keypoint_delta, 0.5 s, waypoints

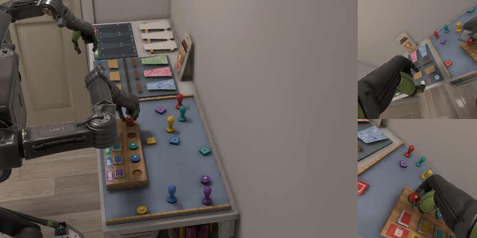R -169 1178 1485, 1 100 0, 98 -1 18, 16, tips 15 25 125, 15 66 126, 7 45 63, -10 43 56, -22 42 51. L -344 1018 1705, 0 100 -1, -95 0 -30, 26, tips 15 -18 125, 15 -76 126, 6 -43 74, -10 -40 66, -22 -39 59. Base. Camera 2046, 1 62 78, 100 -1 0

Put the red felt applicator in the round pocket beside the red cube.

R500502501517499504486499498t501517496i502484495m500500501r500499500l500500500 L500500500496500499504500501t500501500i500500500m500500500r500500500l500500500 B500500500
